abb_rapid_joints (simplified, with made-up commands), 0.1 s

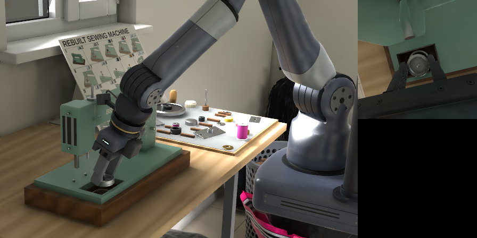R joints -54 42 88 -31 40 76, 421 372 82, 41 0 -91, 0 -100 0, 42. Torso joints 513. Base. Camera -222 1313 558, 43 -85 -29, -89 -46 4
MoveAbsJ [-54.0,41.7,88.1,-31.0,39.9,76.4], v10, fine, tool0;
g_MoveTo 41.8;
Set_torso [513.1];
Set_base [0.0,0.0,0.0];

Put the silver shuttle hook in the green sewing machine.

MoveAbsJ [-53.7,42.2,87.8,-31.1,39.6,76.2], v20, fine, tool0;
g_MoveTo 31.9;
Set_base [0.1,-0.2,0.0];
